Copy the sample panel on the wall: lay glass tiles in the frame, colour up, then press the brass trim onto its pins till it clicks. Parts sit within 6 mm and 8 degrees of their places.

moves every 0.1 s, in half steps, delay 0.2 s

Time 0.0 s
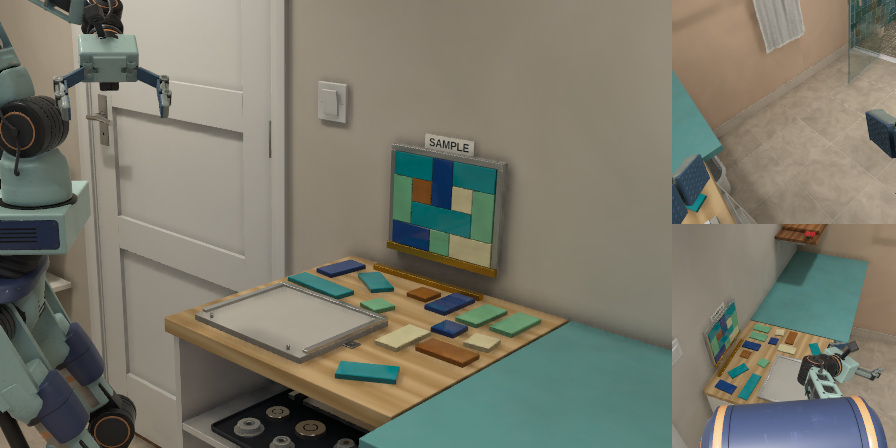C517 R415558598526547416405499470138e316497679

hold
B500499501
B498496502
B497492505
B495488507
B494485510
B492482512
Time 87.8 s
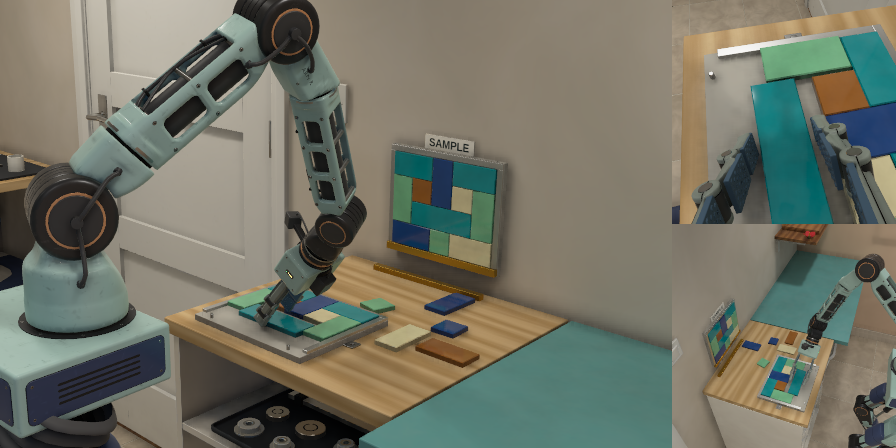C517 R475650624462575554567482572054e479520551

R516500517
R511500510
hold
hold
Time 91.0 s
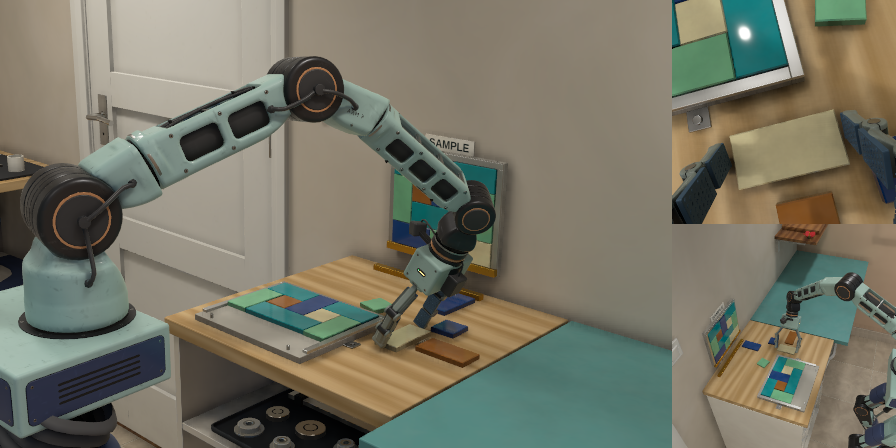C517 R531656615466589531568500574105e488543564

R500498500500502500460
R500498500500502500460
R500500500500500500460
R500502500500500500460
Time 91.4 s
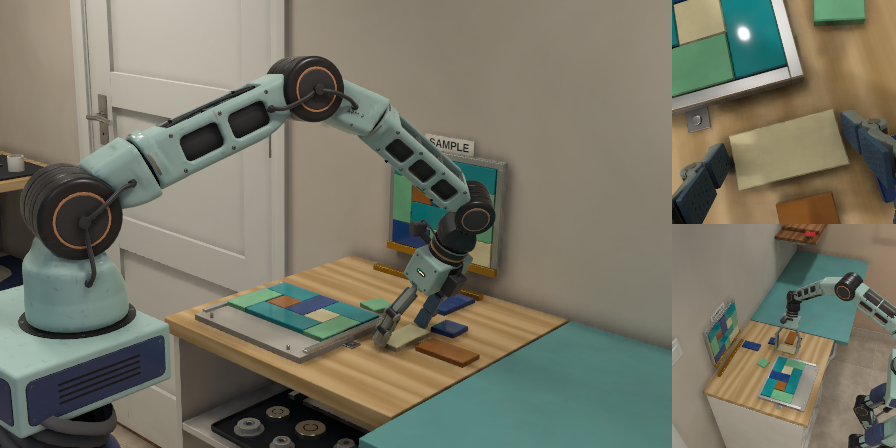C517 R531656615466589531568500573105e488543564

R500502500500500500490
R500502500500500500490
R498500501500500500490
R498490501
R496478500500504500500
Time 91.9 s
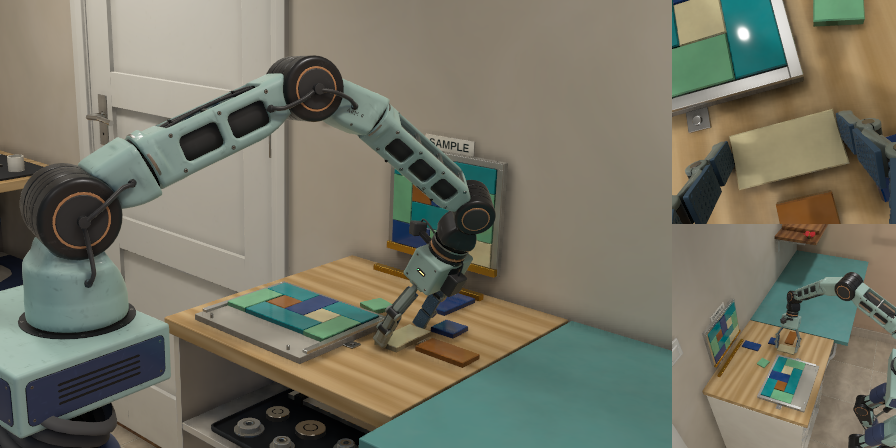C517 R531655615467589531568500573098e488543564

R488458499500512500500
R481446497500520500500
R472458497500528500500
R464480498500534500500
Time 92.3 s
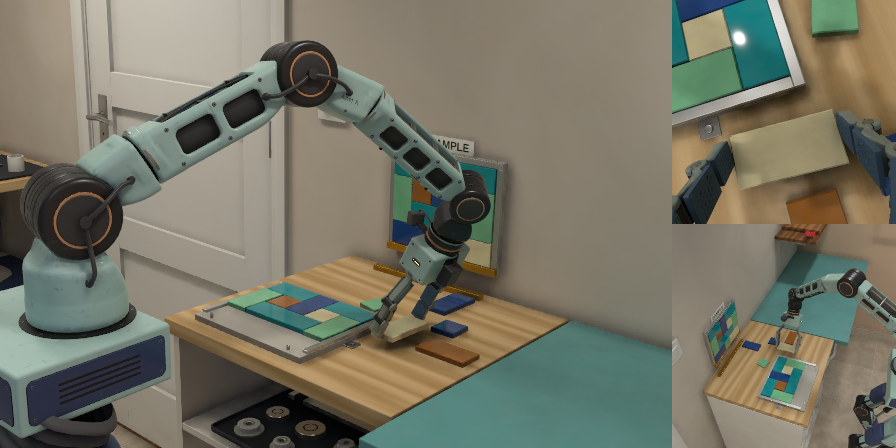C517 R529649615469589533573500568098e486538563

R460492498499536503500
R460496498499536503500
R462498497498536501500
R460498498500536500500
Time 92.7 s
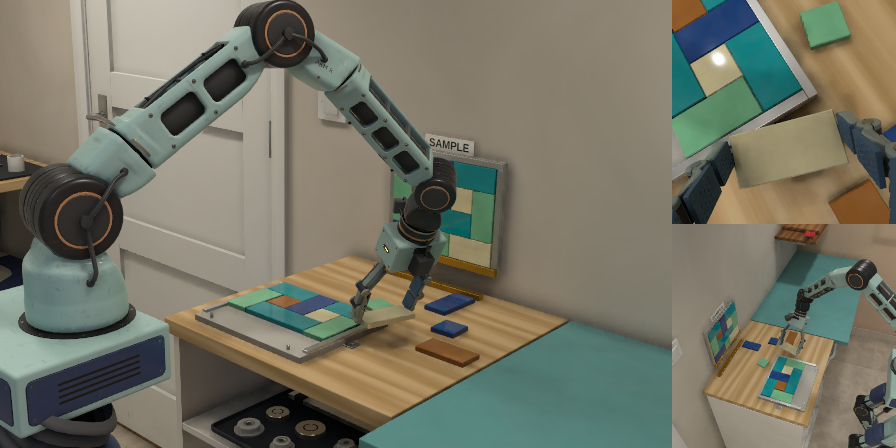C517 R522645614478589540588500548098e478524561

R460498498500536500500
R462498497498536501500
R462498497498536501500
R460498498500536500500
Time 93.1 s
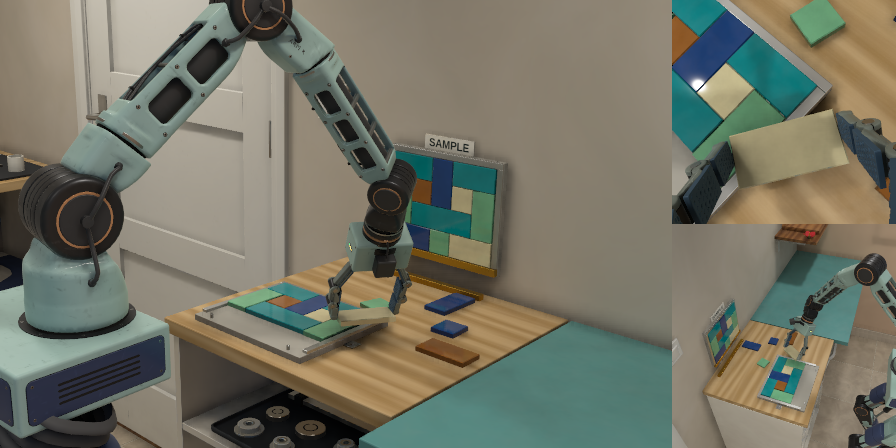C517 R513645614491589545598500521098e470515558

R461498495500536500500
R463498496501536502500
R462500497499538503500
R462500497498538501500
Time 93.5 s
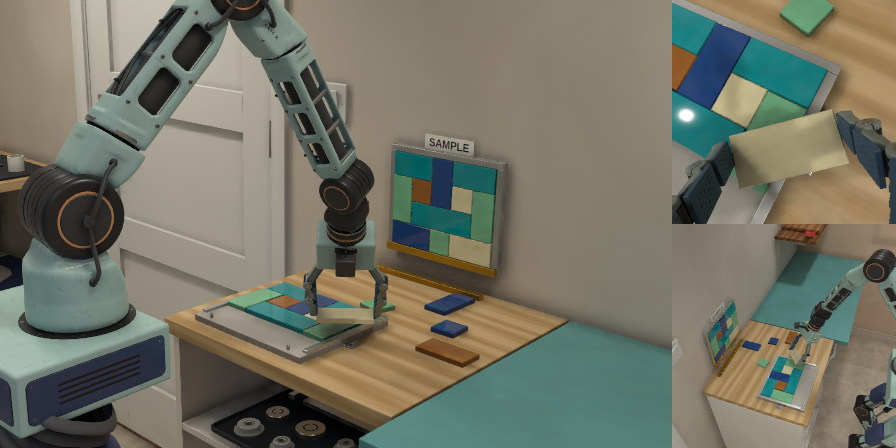C517 R505644613503589546600500493098e463508556

R459500496500536500500e471482498
R458502494500536500500e453484523
R456504495500536500500
R452506495500536500500
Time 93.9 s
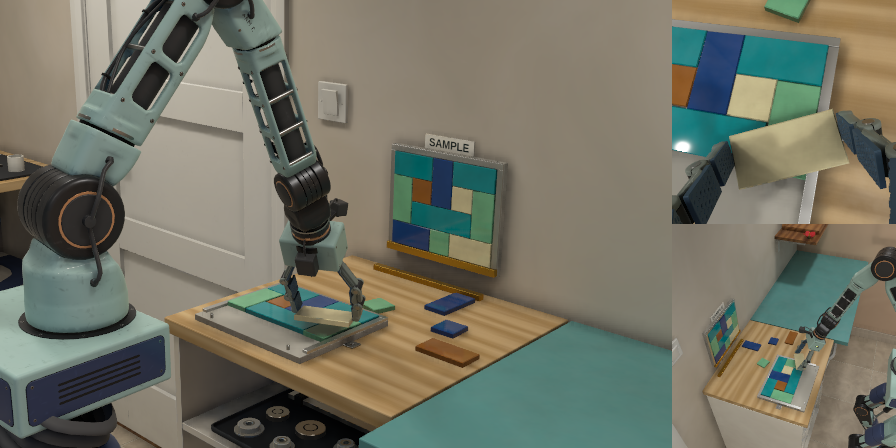C517 R496644612516589543594500465098e457504554

R450508496500538500500
R449510494500536500500
R456510495500528500500
R468508497500520500500
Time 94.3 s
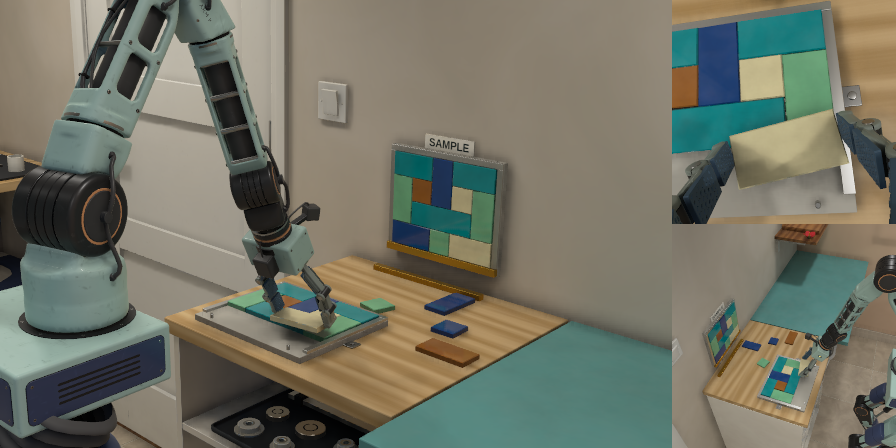C517 R485646611526589537581500442098e441502565

R482504499
R494502501500504500500
hold
hold
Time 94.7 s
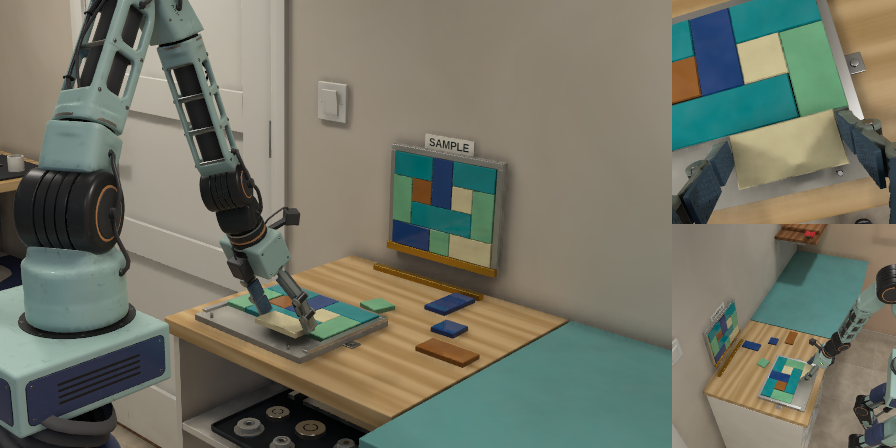C517 R479647610531589534574500432098e430503572

R500510500
R500520500498502501500
R502522499
R501516502
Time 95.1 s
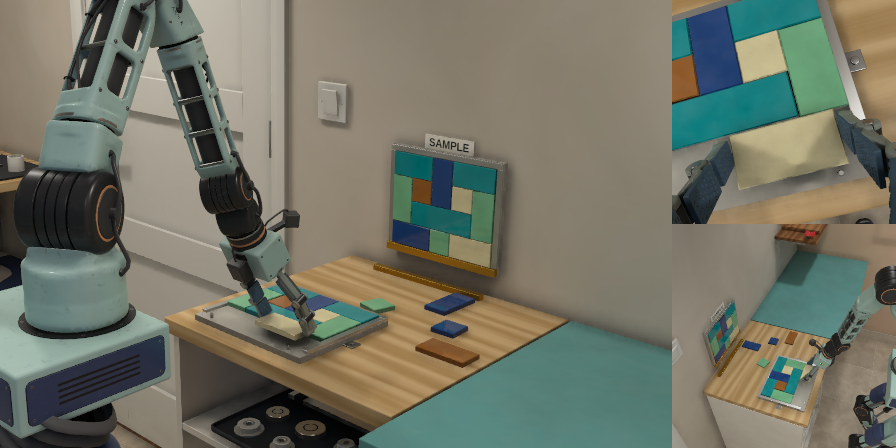C517 R479649610531589533573500432098e430503573

R503508503
R504504505
R503502503
hold
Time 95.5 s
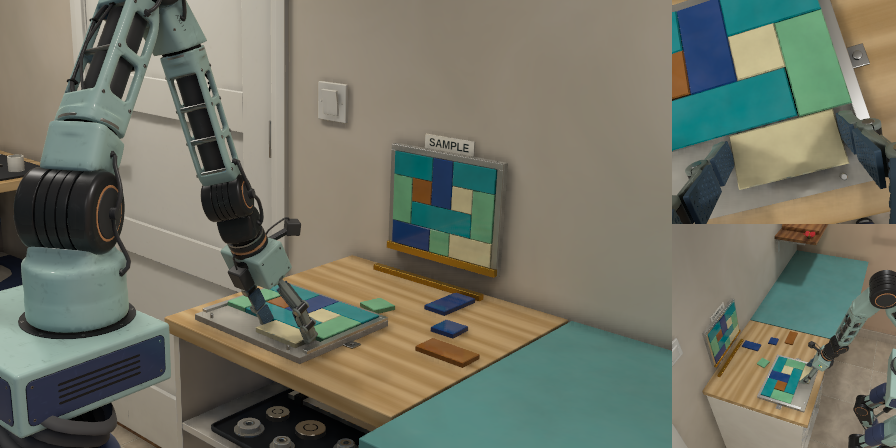C517 R480652610531589533573500431098e431506577

hold
R501502502500500500510
R501502502500500500506
hold
hold
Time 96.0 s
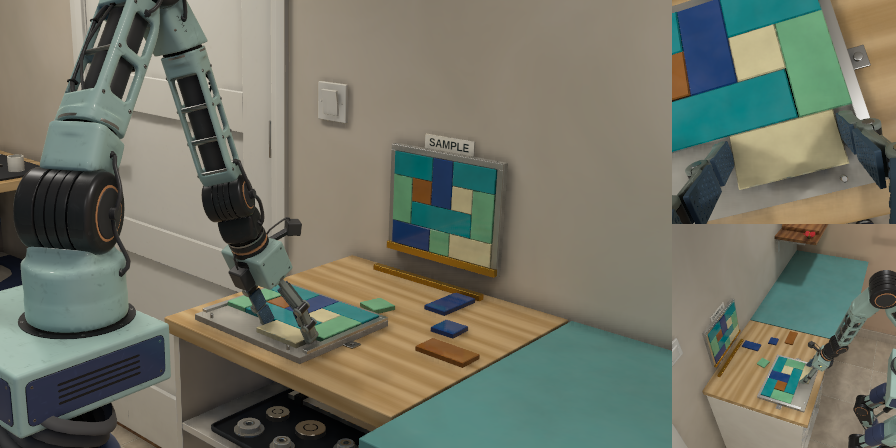C517 R480652611531589533573500431100e431507577

R499496498496500495500
R498492501485500487500
R501490497485498485500
R511492491492500491500
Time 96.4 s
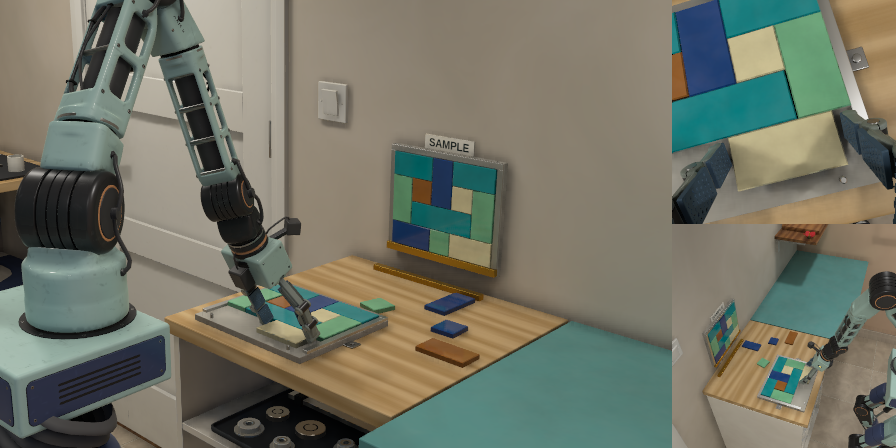C517 R480652610533589530573496431104e429507578

R521498482
R517500484
R510500489
hold
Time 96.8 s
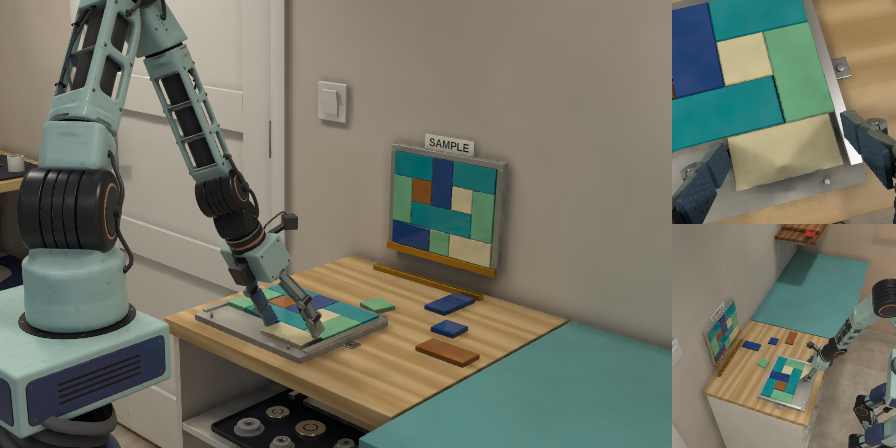C517 R483651608538589525572488432105e422508580

R500500500
R497500503
R495490504
R495472504
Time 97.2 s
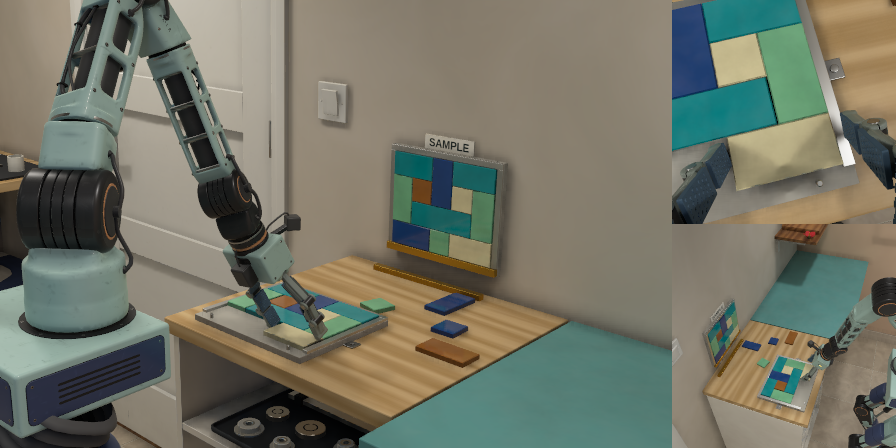C517 R483650608539589525572488432104e423508580

R496468502
R500484500
hold
hold
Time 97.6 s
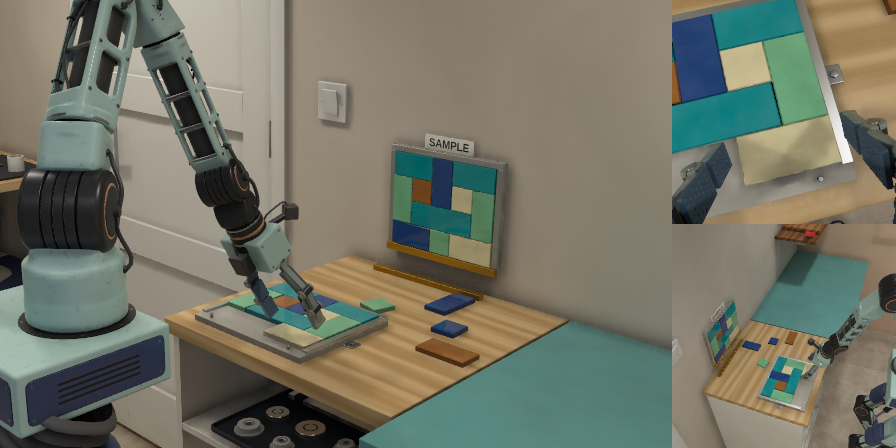C517 R482645608539589526572488432104e421504576

hold
R515498509502500499460
R533498520504500498460
R558498538505500498460
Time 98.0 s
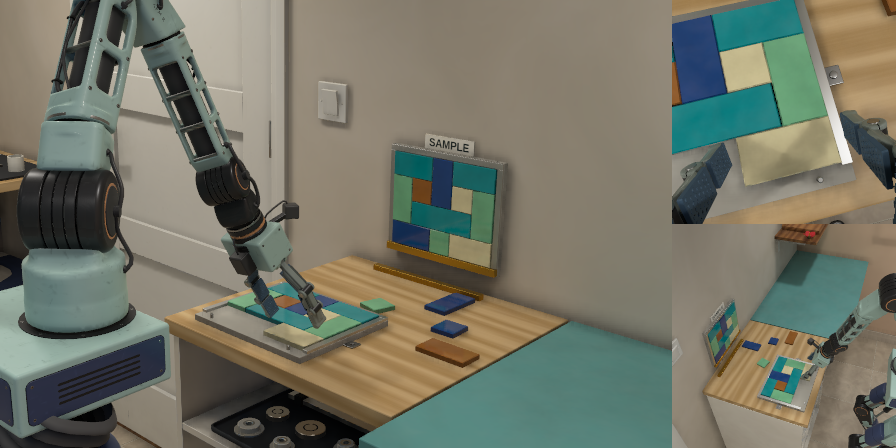C517 R483646608539589525572488432104e421504575

R579496550508500499460
R589494557510500498470
R593494557510500498500
R591494558509500496500
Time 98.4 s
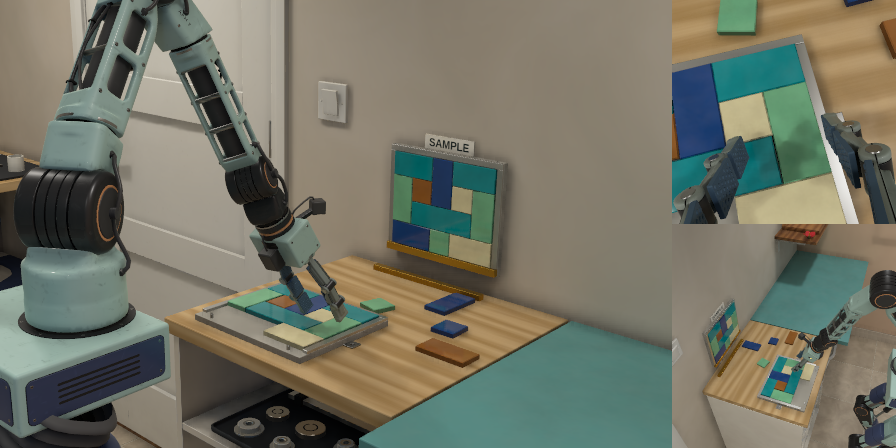C517 R497645617540587530572490431067e430506577

R593496557509500496500
R591496558512500497500
R593494557512500497500
R591494558509500496500
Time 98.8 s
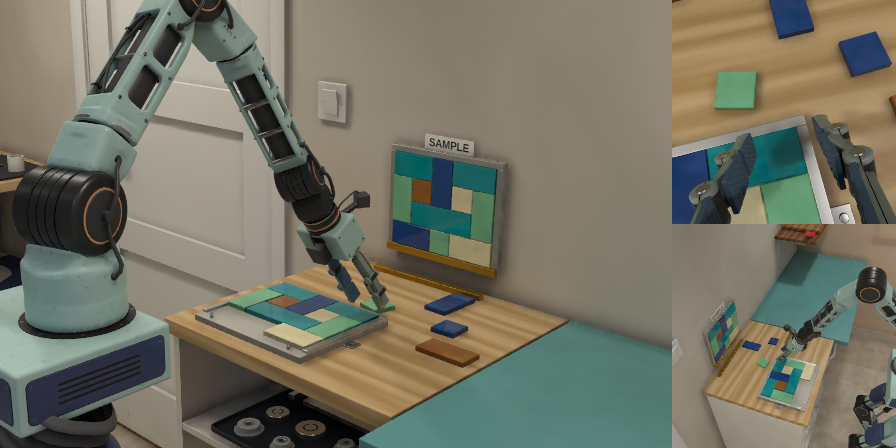C517 R517644630542584535572493431057e446511577

R589494559509500496500
R589500557512500497500
R587504553512498497500
R579514550509498496500
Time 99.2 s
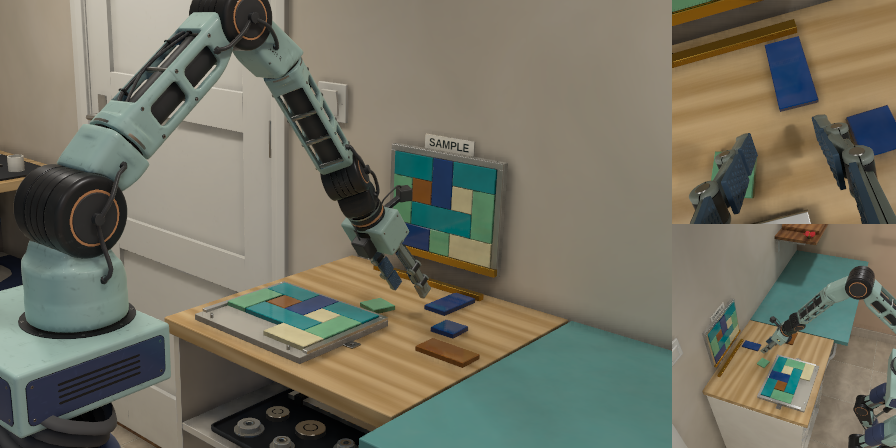C517 R537643643543581540571496430057e462520574

R571520547507500497500
R549522537505500498500
R532516523505500498500
R514508511
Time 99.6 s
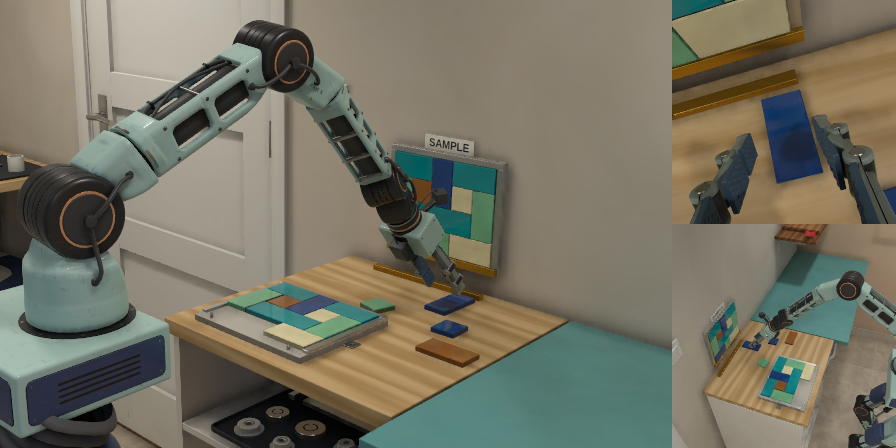C517 R553646653545577545571499430057e477532571

hold
R498502501
hold
hold
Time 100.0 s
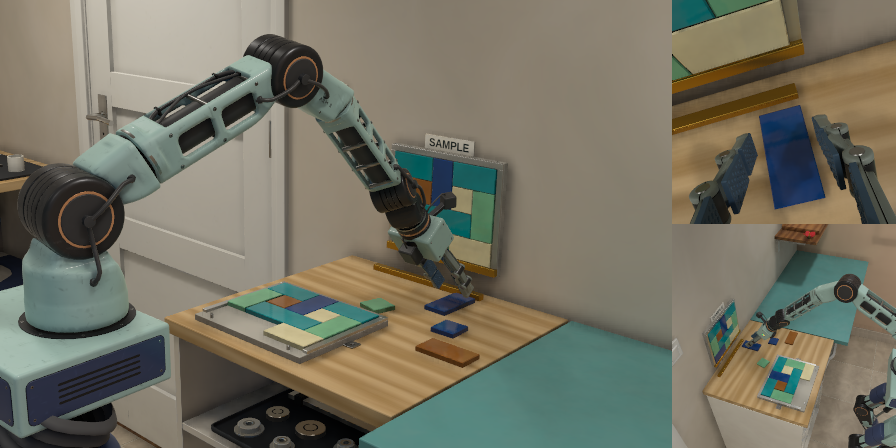C517 R556648655545576546571500430057e480538572

hold
R498514501
R498526501
R498530501
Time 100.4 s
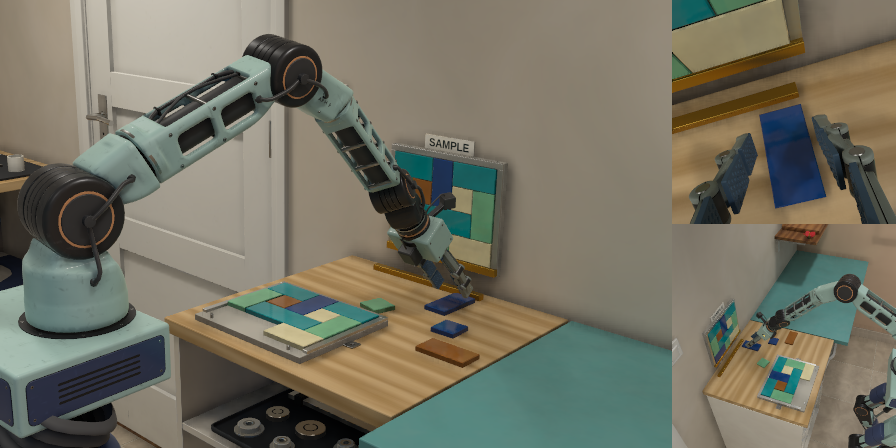C517 R556648655545576546571500430057e480538572

R500522500500498500500
R499512498
hold
hold
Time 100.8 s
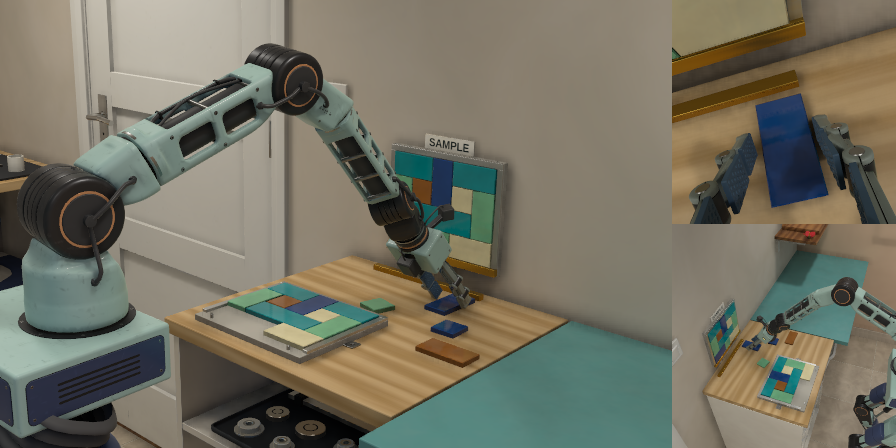C517 R556654655545576547572500431057e480541574

hold
R502500499500500500460
R500500500500500500460
R500500500500500500460
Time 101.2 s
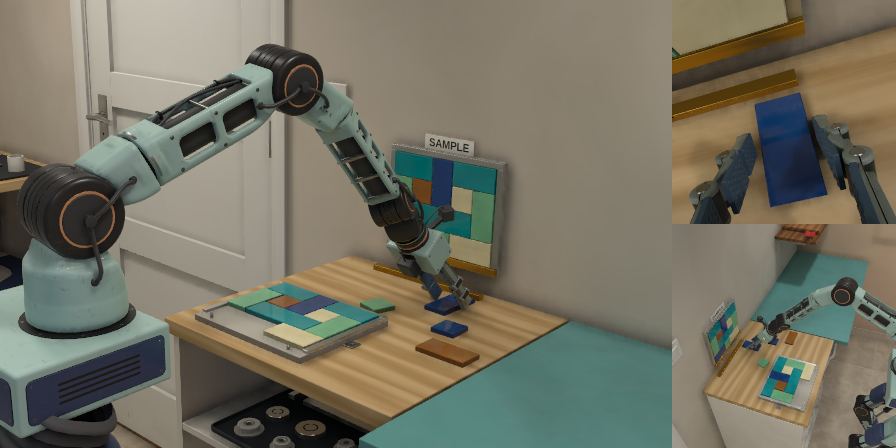C517 R555654655545576547572500431057e480541574

R500500500500500500490
R500498500500500500490
R498488501500500500490
R496474500500496500500
